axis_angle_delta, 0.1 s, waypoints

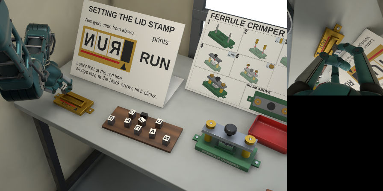R 417 268 63, 44 1 -90, 90 3 44, 26, tips 0 30 106, 15 9 153, -14 8 153. Camera -122 -456 779, 62 43 -66, 56 -83 -1

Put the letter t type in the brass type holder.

position: 0.0 0.1 -0.8; rotation: 0.86 0.15 0.48 0.4; gripper: 1.1; thumb: 0.0 0.0 0.0; index: -0.9 -0.5 -0.4; middle: 1.0 -0.5 -0.4
